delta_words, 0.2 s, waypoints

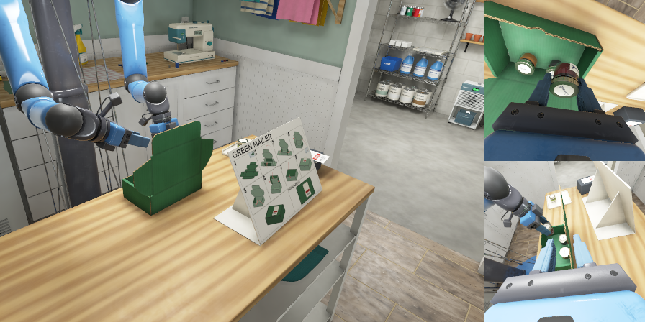R -257 426 865, 54 49 68, 78 2 -63, 36. L -205 581 1079, 29 94 -19, 57 -1 82, 49. Base. Camera 711, 4 48 88, 100 -8 0

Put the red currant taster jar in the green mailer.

R right 0 L left 39 up 1 near 47 cw 2 close 11 B500500500
